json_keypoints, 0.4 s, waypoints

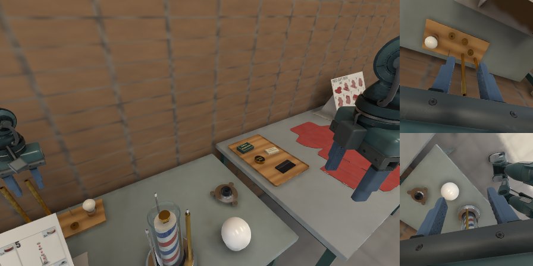R 329 -310 431, 0 0 -100, -100 9 0, 64. L 535 398 286, 2 9 -100, -52 85 6, 36. Base. Head -8 32. Camera 118 -12 685, 84 -12 -53, -14 -99 0
{"right": {"points": [330.0, -310.3, 550.6, 371.4, -314.3, 430.5, 287.5, -306.5, 430.8]}, "left": {"points": [533.1, 388.0, 406.0, 520.9, 422.2, 288.3, 549.9, 374.7, 284.7]}, "base": [0.0, 0.0, 0.000], "head": [-0.136, 0.559]}

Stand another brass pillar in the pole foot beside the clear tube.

{"right": {"points": [330.1, -311.0, 550.5, 371.5, -314.3, 430.4, 287.7, -306.6, 430.7]}, "left": {"points": [578.9, 471.0, 391.9, 557.0, 502.7, 274.9, 609.0, 482.9, 273.0]}, "base": [0.1, -0.2, 0.000]}
